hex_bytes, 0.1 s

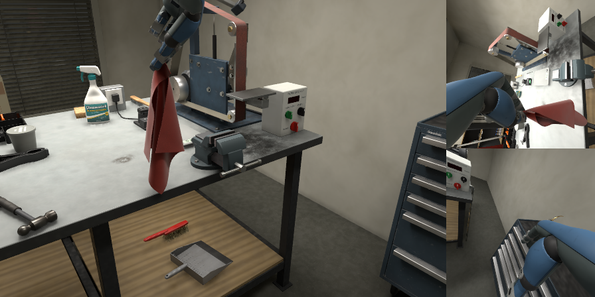R 836 340 933, 0 100 0, 14 0 99, 154, tips 26 -17 196, 37 167 199, 7 168 200, -22 168 194. L -165 134 873, -58 81 4, -6 1 -100, 0, tips 26 -64 199, 30 -87 201, 11 -72 101, -19 -69 90. Camera 1421, 0 40 92, 100 0 0

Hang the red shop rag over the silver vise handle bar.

8028008008008008000008008008008008008008008008008008008008CC831820800800800FFF800800800800800800800800800800800800
